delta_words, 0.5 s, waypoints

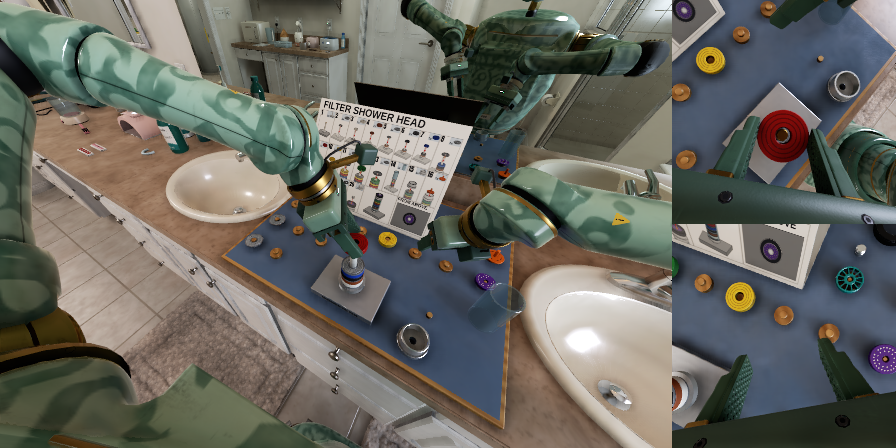R 211 354 295, -4 88 47, 100 0 7, 64. L 32 308 267, 48 88 -2, -1 -1 -100, 47. Base. Camera 492, 0 71 71, 100 0 0

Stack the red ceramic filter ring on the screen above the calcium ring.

R right 0 L down 13 close 6 B500500500
